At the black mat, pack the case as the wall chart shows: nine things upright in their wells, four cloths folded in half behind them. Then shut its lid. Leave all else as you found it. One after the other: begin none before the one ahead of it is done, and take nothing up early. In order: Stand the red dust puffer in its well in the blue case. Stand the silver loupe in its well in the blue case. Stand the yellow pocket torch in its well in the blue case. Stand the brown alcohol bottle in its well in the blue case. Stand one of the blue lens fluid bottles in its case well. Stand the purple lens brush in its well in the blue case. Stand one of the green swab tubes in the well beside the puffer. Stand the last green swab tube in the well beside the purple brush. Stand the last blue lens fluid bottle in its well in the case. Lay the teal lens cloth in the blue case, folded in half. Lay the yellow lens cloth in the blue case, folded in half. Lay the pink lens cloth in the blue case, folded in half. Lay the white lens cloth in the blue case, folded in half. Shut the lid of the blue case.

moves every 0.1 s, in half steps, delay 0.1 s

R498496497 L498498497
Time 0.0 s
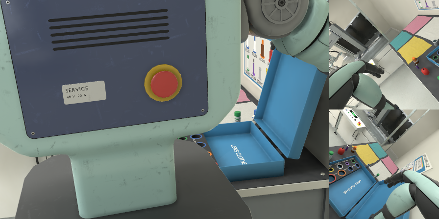C520 R571552490500600500479500598081t513490603i518589604m503589605e599553415 L458542500500600500521500402080t513510603i518411604m503411605e393507450

B501503499
B504510497
B507519495
B510528493
B514537490
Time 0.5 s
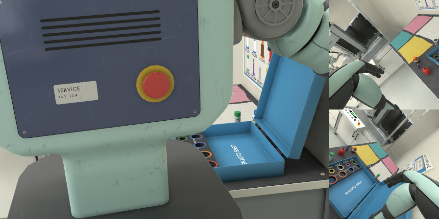C520 R568553490499600500480500598081t513490603i518589604m503589605e595553415 L455542500499600500520500402080t513510603i518411604m503411605e388507451

B517544488
L491498501 B520551486
B522556485
B523559483
B524561483
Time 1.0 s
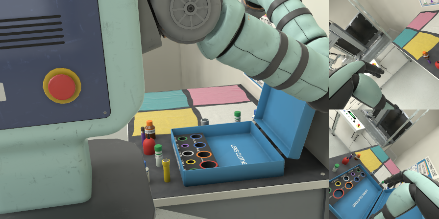C520 R542552490500600500485500599081t513490603i518589604m503589605e570553414 L430542507500600500515500401080t513510603i518411604m503411605e365507460

B524562483
B523561483
B523559484
B521555485
B519550487
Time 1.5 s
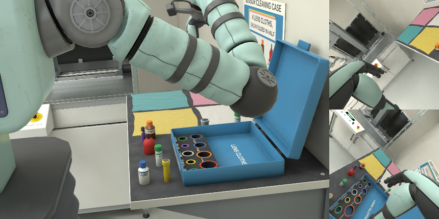C520 R513552492500600500491500600081t513490603i518589604m503589605e536553414 L403542516500600500509500400080t513510603i518411604m503411605e335507474

B516543488
B513535490
B510526493
B507518495
hold
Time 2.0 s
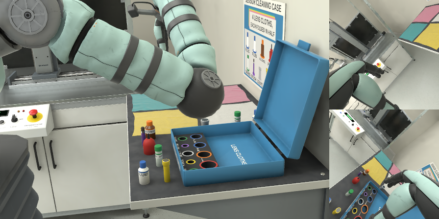C520 R496552494500600500495500600081t513490603i518589604m503589605e514553415 L386542522500600500505500400080t513510603i518411604m503411605e316507483

B502502497
B505502492
B509505485
B513507478
B516509471
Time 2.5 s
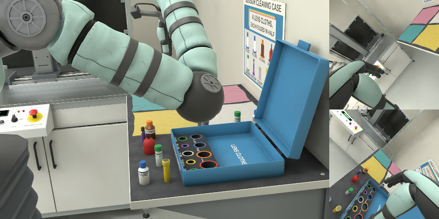C520 R499553492499600500499500600081t513490603i518589604m503589605e511553415 L390542524499600500501500400080t513510603i518411604m503411605e315507488

B520511464
B524513458
B528515452
B531516446
B534517441
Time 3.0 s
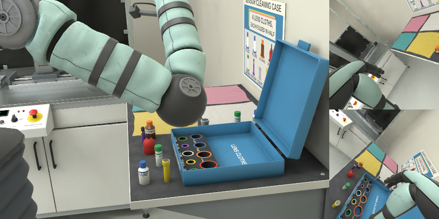C520 R503552488500600500514500599081t513490603i518589604m503589605e504553409 L400542536500600500486500401080t513510603i518411604m503411605e321507510

L498498501 B537519437
B540520433
B542521428
B543522425
B545523423
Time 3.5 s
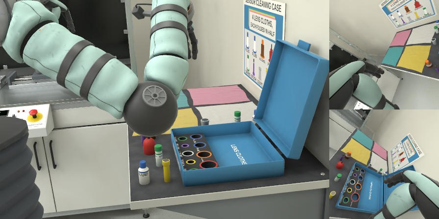C520 R509552477500600500539500592081t513490603i518589604m503589605e491553401 L423542550500600500461500408080t513510603i518411604m503411605e339507544

B547523420
B548523418
B548524418
B548524418
B548524418
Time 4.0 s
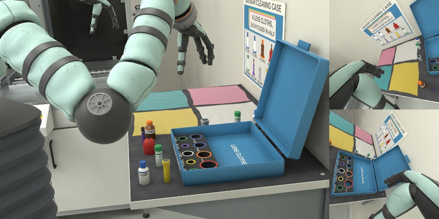C520 R514552463500600500566500575081t513490603i518589604m503589605e473554396 L454542559500600500434500425080t513510603i518411604m503411605e372507579

B548524419
B547523420
B546522422
B544522425
B542521428
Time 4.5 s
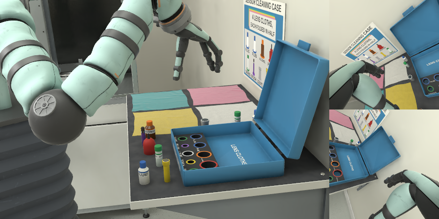C520 R514552449500600500586500552081t513490603i518589604m503589605e454554397 L486542559500600500414500448080t513510603i518411604m503411605e414507602

B540520432
B537519436
B534517441
B531516447
B528515452
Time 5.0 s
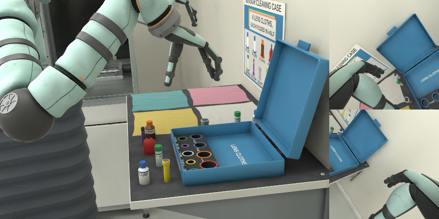C520 R510552437500600500596500529081t513490603i518589604m503589605e439554402 L511542550500600500404500471080t513510603i518411604m503411605e453507610

B524513457
B521511463
B517509471
B513507477
B509505484
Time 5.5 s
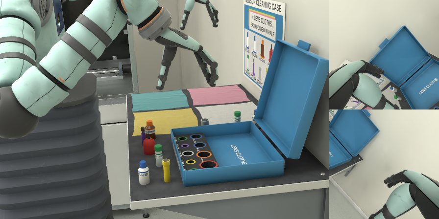C520 R507552431500600500599500515081t513490603i518589604m503589605e430554407 L524542543500600500401500485080t513510603i518411604m503411605e477507611

B505503491
hold
hold
hold
hold
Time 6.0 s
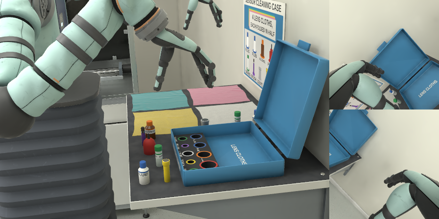C520 R506552429500600500599500513081t513490603i518589604m503589605e429553408 L525542541500600500401500487080t513510603i518411604m503411605e482507610

hold
R500502512 L500502507500502500500
R498510520500498500500t500501500 L499506510500504500500
R498522532500496500500i500499500m500499500 L498512517500510500500t500495501i500503501m500502500
R497534546500496500500t501500500i500499500m500499500 L498520524500514500500t500498501i500502501
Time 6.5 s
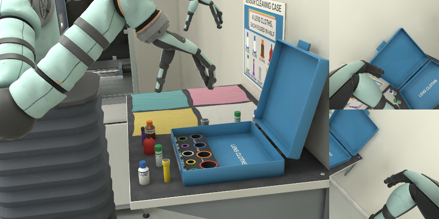C520 R507555432500600500599500514081t513490603i518589604m503589605e429554408 L526543542500600500400500490080t513510603i518411604m503411605e482508611

R497544559500494500500t500501500m500498500e505542532 L497526530499516498500t500493502i500505502m500504500
R499550566500492500500i500499501m500498500e507548540 L497530534499518498500t500499500i500503500
R499552570500492500500e504548542 L500534535500520500500t500496501i500501500m500501500
R499552570500492500500t500502501i500498501m500498500e502546543 L501534534500520500500t500491501i500503501m500502500
R500552567500494500500t500501501e499544547 L499532533500518500500t500498500i500501500m500501500
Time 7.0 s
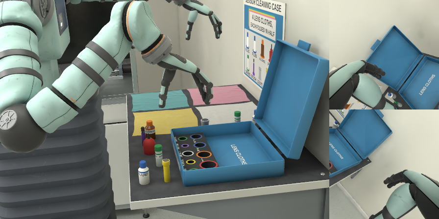C520 R507569449500600500598500520081t513492604i518587605m503587605e430565417 L526552550500600500400500507077t513504605i518416605m503414605e477518621

R499552566502494499500t500502501i500498500m500498500e498542548 L498530532500518500500t500492501i500507501m500504500
R497550567502492499500e496538549 L498532532500520500500t500503499i500499499m500502500
R497552567500492500500t500502500i500499500m500498500e496536549 L499534533498520501500t500501499i500498498m500505500
R496548569499492498500t500504501i500499500e495532547 L500532535498518501500i500495498
R494546573500492500500t500509501i500495501m500497500e492530546 L499532533500518500500t500499499i500496498m500504500
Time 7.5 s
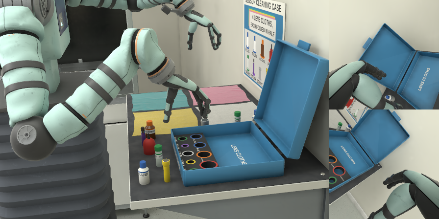C520 R507584467500600500596500526078t513494605i518585605m503585605e429576430 L526562559500600500403500526068t513501605i518421607m503419605e471527630

R488542574500492500500t500502500i500498500m500499500 L499532533500520500500m500503500
R483536575500492500500t500507501i500495501m500497500 L500532532500520500500t500497500i500499498m500503500
R477530576500492500500t500498500i500500499m500499500 L500532532500518500500t500495501i500496499
R473524576502492499500t500505500i500496500m500496500 L499532531500518500500t500485500i500503500m500505500
R468518576502490499500t500498499i500501500m500499500 L499532531499520498500t500498500i500498499m500503500
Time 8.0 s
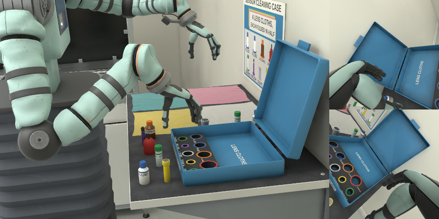C520 R504595488500600499594501534068t513500606i518580606m503582605e428583442 L527571568500600500410500543063t513497605i517419606m504423605e463533637

R465514578500490500500t500506500i500496501m500497500 L499532531500520500500t500499500i500505499m500504500
R462510578500492500500t500496499i500501500m500499500 L498532529500518500500t500501500i500502500m500501500
R462508578502492499500t500503500i500496500m500497500 L499534526500518500500t500489499m500504500
R462508578503490501500t500497499i500502499m500499500 L500534523500520500500t500500499i500500499m500502500
R463506575501490502500t500501500i500501500m500498500 L500536523500518500500t499500500i500505499m500503500
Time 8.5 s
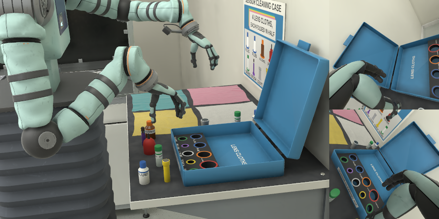C520 R494599510500600500591500541064t513502605i518577606m504579605e425587454 L527581576500600500419500559050t513488605i517422606m504428605e457537642

R461506576500490500500t500508500i500496500m500496500e514504524 L500538521500518500500t500504500i500508499
R461508576500492500500t500500499i500498500m500499500e522500515 L498538517500516500500t500496500i500499500m500502500
R463512575501492502500t500503500i500498500m500499500e531498514 L499542514500510500500t500501500i500501500m500501500
R464518574503490501500t500504500i500497500m500498500e536498514 L498548513t500501500i500502500
R468530572503492501500t500504500i500498500m500499500e541496511 L499550510
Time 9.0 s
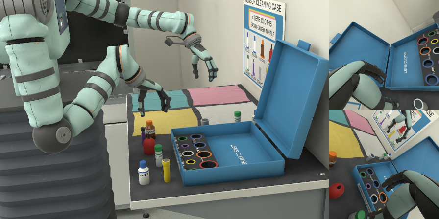C520 R484602532500600499587500549059t513505605i518576606m504576605e429588461 L528593581499600500428500569048t513489604i517426605m504430605e454541642

R474538566t500499500i500500499e539496515 L497550506
R478540554500498500500t500495500i500503500m500502500e524496518 L498544504
R483540542t500494500i500503500 L498540501
R489530529 L499526498
R495520515503500501500 L496514498
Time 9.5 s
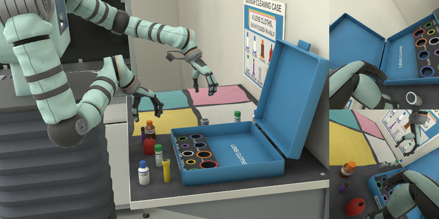C520 R479613548500600499586500551061t513503605i518577606m504577605e436587467 L528607583499600500428500569048t513491604i517430605m504430605e452548639

R496508505
L499498498
hold
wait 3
L498496497
R498496497 L497494495
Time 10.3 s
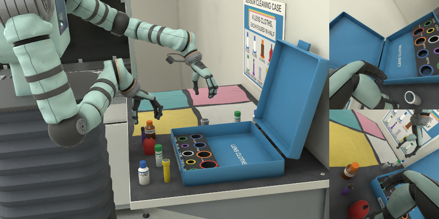C520 R478615549500600500586500551062t513502605i518577606m504577605e436587468 L528608583499600500428500569048t513491604i517430605m504430605e452549639

hold
hold
hold
R499502498
R499508498
R498518497
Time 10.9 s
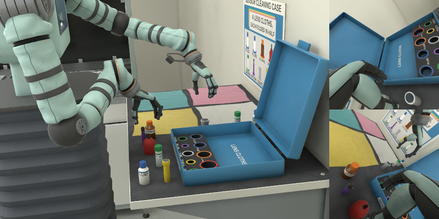C520 R478616549500600500586500551062t513502605i518577606m504577605e436587467 L528608583500600500428500569048t513491604i517430605m504430605e452549639

R498530497
R500538496
R498542497502498499500
R498544497
R498544497
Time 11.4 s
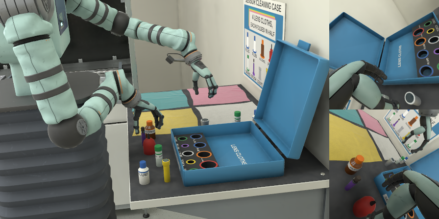C520 R478625549500600500585500552062t513502605i518577606m504577605e437587465 L528608583500600500428500569048t513491604i517430605m504430605e452549639

R499540498e510498497
R499532498e511498498
R499522498e506498499
R499512498
hold
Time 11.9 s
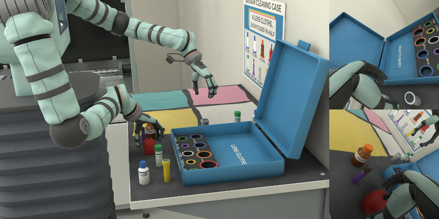C520 R478635548500600500585500552062t513502605i518577606m504577605e438586464 L528608583499600500428500569048t513491604i517430605m504430605e452549639

hold
hold
Rt500504500i500496500m500495500
hold
Rm500495500
Rt500503500i500496500m500495500
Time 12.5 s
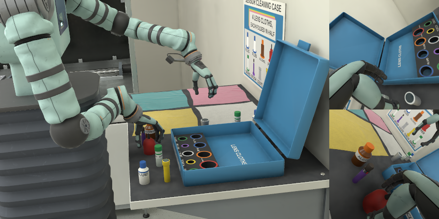C520 R478636548500600500585500552056t513505605i518574606m504573605e438586464 L528608583499600500428500569048t513491604i517430605m504430605e452549639

Rt500504500i500496500m500495500
Rm500495500
Rt500504500i500496500m500495500
Rt499503500i500496500m500495500
Rt499504500i500496500m500495500
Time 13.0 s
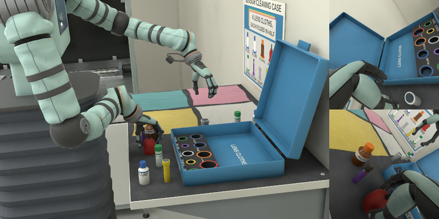C520 R478636548500600500585500552045t513509605i518568606m504566605e438586464 L528608583500600500428500569048t513491604i517430605m504430605e452549639

Rt500504500i500495500m500495500
Rt500504500i500495500m500498500
Rt500499500i500494500m500501500
Ri500494500
Rt500504499i500498499m500498499
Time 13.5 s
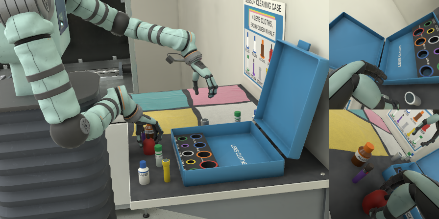C520 R478636548500600500585500552039t513511605i518562606m504563605e438586464 L528608583499600500428500569048t513491604i517430605m504430605e452549639

Rt501511499i500496499m500496499
hold
Rt501508499
R499494498t501509499i500494499
R499486498t500510499m500496500
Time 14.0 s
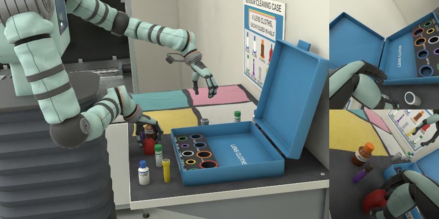C520 R478636548500600500585500552037t513513605i518562605m504562605e438586464 L528608583500600500428500569048t513491604i517430605m504430605e452549639

R497470499t500511498i500492498m500495499
R497450499
R499434498
R501424497t501513498e498502508 L497496499
R509428488t501515498i499492499m500495499e505500504
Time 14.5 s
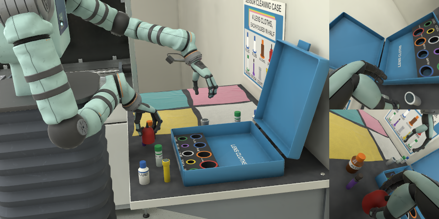C520 R478624548500600501585500552036t513513604i518561605m503561605e437587464 L528608583500600500428500569048t513491604i517430605m504430605e452549639

R526440473e512496493
R544458460e523492480
R555480452i500491498e532486468
R561496446
R560498444
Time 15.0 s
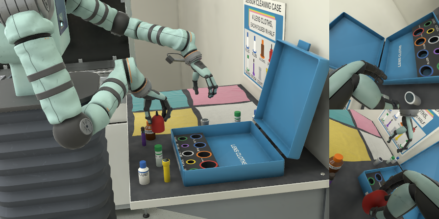C520 R489613539500600500585500552035t513514605i518561605m503562605e441585460 L528608583500600500428500569048t513491604i517430605m504430605e452549639

R560498444
R561496446499502498500
R559496447
R559496447
R559498447
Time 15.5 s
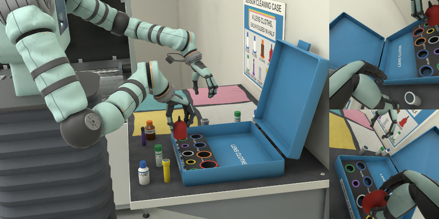C520 R506613524500600500586500552035t513513605i518561605m503561605e449579449 L528608583500600500428500569048t513491604i517430605m504430605e452549639

R559498447
R558506448
R552522451
R539538463
R518550480
